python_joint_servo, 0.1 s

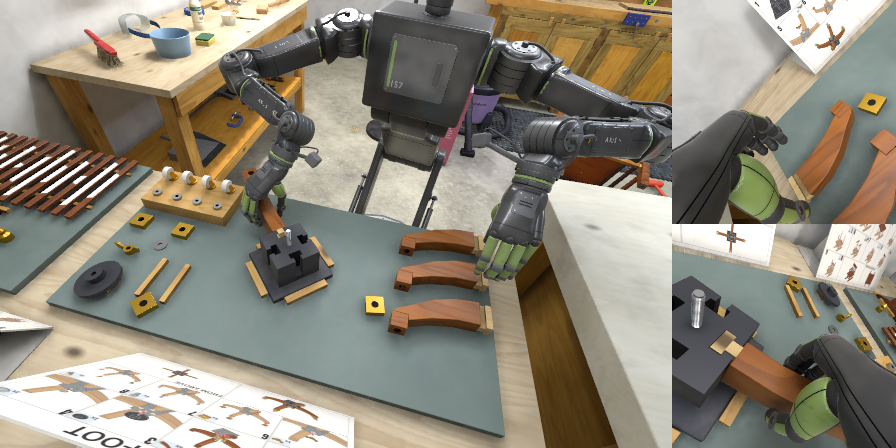R joints 68 47 -82 111 37 -85 99, 511 -208 831, 4 11 -99, 85 -52 -2, 40, tips 14 22 124, 19 77 125, 4 76 125, -13 75 122, -29 74 110. L joints 81 64 -77 115 60 -72 51, 501 266 943, 0 1 -100, -100 4 0, 70, tips 15 -4 125, 21 -89 126, 4 -89 126, -12 -90 122, -27 -88 109. Torso joints 370. Base. Camera 965 128 1385, -66 -23 -72, -40 91 7
right.servo_j([1.187, 0.827, -1.435, 1.938, 0.639, -1.487, 1.730])
right.gripper.move(0.040)
right.move_thumb(0.014, 0.022, 0.124)
right.move_index(0.019, 0.077, 0.125)
right.move_middle(0.004, 0.076, 0.125)
right.move_ring(-0.013, 0.075, 0.122)
right.move_little(-0.029, 0.074, 0.110)
left.servo_j([1.413, 1.116, -1.339, 2.009, 1.050, -1.261, 0.890])
left.gripper.move(0.070)
left.move_thumb(0.015, -0.004, 0.125)
left.move_index(0.021, -0.089, 0.126)
left.move_middle(0.004, -0.089, 0.126)
left.move_ring(-0.012, -0.090, 0.122)
left.move_little(-0.027, -0.088, 0.109)
torso.move(0.370)
base.move(0.000, 0.000, 0.000)

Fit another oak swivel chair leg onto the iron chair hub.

right.servo_j([1.187, 0.826, -1.435, 1.938, 0.638, -1.488, 1.731])
right.gripper.move(0.048)
right.move_thumb(0.015, 0.017, 0.124)
right.move_index(0.021, 0.078, 0.125)
right.move_middle(0.004, 0.077, 0.125)
right.move_ring(-0.012, 0.077, 0.122)
right.move_little(-0.028, 0.079, 0.109)
left.move_index(0.021, -0.090, 0.126)
left.move_little(-0.028, -0.092, 0.108)
